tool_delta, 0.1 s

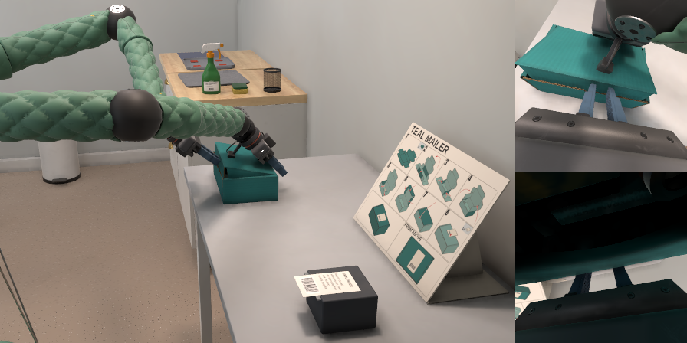R 68 638 1687, 65 75 13, -19 0 98, 35. L -129 598 1667, 75 64 14, 18 0 -98, 20. Base. Camera 700, 0 36 93, 100 0 0

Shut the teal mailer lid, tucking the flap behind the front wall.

R502500502500499500500 L498499488500501501500 B500500500
